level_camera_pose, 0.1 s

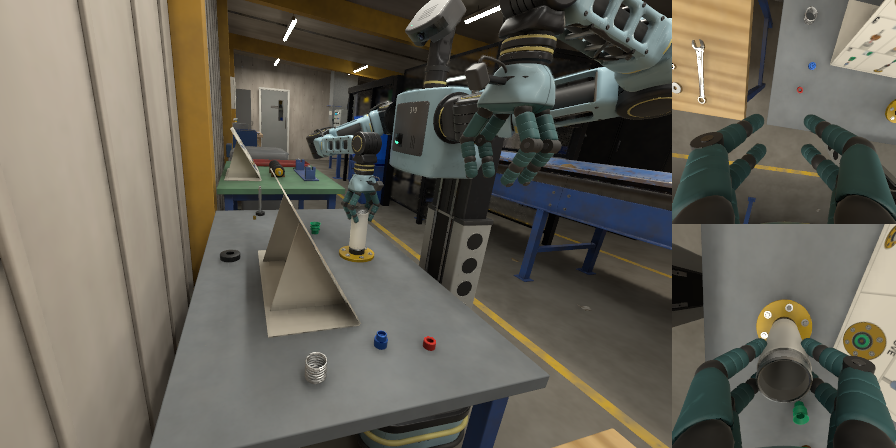R 93 268 909, 0 100 0, -87 0 -49, 34, tips 19 -25 131, 19 25 131, -19 24 131, -19 -23 131. L 233 48 429, 0 100 0, -44 0 90, 41, tips 19 28 131, 19 -29 131, -19 -28 131, -19 28 131. Base. Camera 401, 2 31 95, 100 -6 0
R523567477500600500413500451034t500500500i500500500m500500500r500500500 L558512357500600500456500590041t500500500i500500500m500500500r500500500 B500500500

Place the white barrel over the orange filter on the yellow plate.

R523567477500600500401500514019t499515496i502476491m502476491r502522492 L558512357500600500456500590040
